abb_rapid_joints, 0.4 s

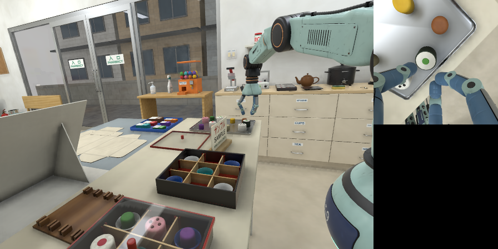R joints 65 67 38 7 72 105, 279 -638 83, 0 0 -100, -99 -14 0, 20, tips 0 -39 148, 7 4 146, -7 4 146. Torso joints 290. Base. Camera 206 392 320, 38 -88 -27, -92 -38 -7
MoveAbsJ [65.2,67.5,37.8,6.8,72.1,104.8], vmax, fine, tool0;
g_MoveTo 20.2;
Set_thumb [0.0,-38.6,147.6];
Set_index [6.8,3.6,145.8];
Set_middle [-7.2,3.5,146.4];
Set_torso [289.8];
Set_base [0.0,0.0,0.0];

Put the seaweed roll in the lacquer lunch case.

g_MoveTo 26.2;
Set_thumb [0.0,-51.4,146.6];
Set_index [5.4,3.3,145.0];
Set_middle [-5.6,3.2,145.7];
Set_base [-0.1,-0.1,0.0];
